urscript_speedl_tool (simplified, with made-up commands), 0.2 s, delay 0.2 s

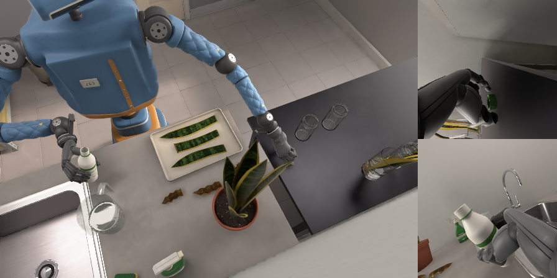R -431 865 334, 85 33 -41, -30 -33 -89, 37, tips 16 17 123, 26 69 125, 6 73 125, -15 76 121. L 367 1117 490, 74 67 -9, -1 15 99, 33, tips 15 -12 123, 27 -80 125, 6 -44 75, -13 -40 67. Camera 1134, -1 89 46, 100 1 0

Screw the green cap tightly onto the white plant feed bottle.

right: speedl(in_tool([0.000, 0.000, 0.000, 0.00, 0.00, 0.00]), a=5)
right: rq_move(196)
right: set_thumb([0.000, 0.000, 0.000])
right: set_index([0.000, 0.000, 0.000])
right: set_middle([0.000, 0.000, 0.000])
right: set_ring([0.000, 0.000, 0.000])
left: speedl(in_tool([0.000, 0.000, 0.000, 0.00, 0.00, 0.00]), a=5)
left: rq_move(191)
left: set_thumb([-0.001, -0.005, 0.000])
left: set_index([-0.006, 0.013, 0.000])
left: set_middle([0.000, 0.000, 0.000])
left: set_ring([0.000, 0.000, 0.000])
